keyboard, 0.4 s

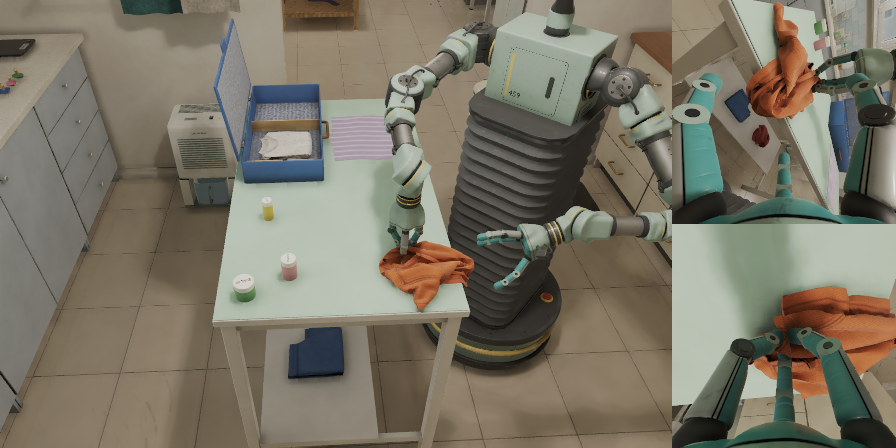R 171 973 1016, 0 100 0, 80 0 -61, 3, tips 0 -7 148, 9 7 148, -8 6 148. L 383 969 979, -93 37 -7, -36 -92 -17, 142, tips 0 81 147, 70 -40 147, -70 -40 147. Base. Camera 1855, 0 66 75, 100 1 0

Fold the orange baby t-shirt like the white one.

R> d3 r24 s2 k1 j1 z26 thumb 0 14 -10 index -15 -10 -15 middle 16 -9 -16
